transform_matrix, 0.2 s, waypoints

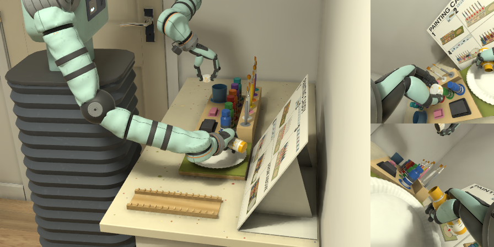R 491 -122 48, 30 49 -82, 49 66 57, 0, tips 11 44 99, 18 40 102, 4 30 99. L 405 -3 232, 0 8 -100, -97 -26 -2, 20, tips 12 -21 105, 20 -53 105, 5 -53 106. Base. Camera 544 -1446 780, -13 89 -44, 99 13 -3
right matrix: -0.821 0.488 0.296 0.491 0.569 0.664 0.485 -0.122 0.040 0.567 -0.823 0.048; gripper: 0.000; thumb: 0.011 0.044 0.099; index: 0.018 0.040 0.102; middle: 0.004 0.030 0.099
left matrix: 0.256 -0.967 0.005 0.405 -0.964 -0.255 0.077 -0.003 -0.073 -0.024 -0.997 0.232; gripper: 0.020; thumb: 0.012 -0.021 0.105; index: 0.020 -0.053 0.105; middle: 0.005 -0.053 0.106
base: 0.000 0.000 0.000

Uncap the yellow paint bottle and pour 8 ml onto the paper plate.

right matrix: -0.822 0.464 0.331 0.492 0.570 0.678 0.464 -0.124 -0.010 0.570 -0.822 0.047; thumb: 0.018 0.069 0.082; index: 0.016 0.022 0.092; middle: 0.004 0.028 0.098
left matrix: 0.255 -0.967 0.003 0.405 -0.964 -0.254 0.072 -0.002 -0.068 -0.021 -0.997 0.232; gripper: 0.005; thumb: 0.014 -0.033 0.102; index: 0.018 -0.047 0.104; middle: 0.005 -0.049 0.104
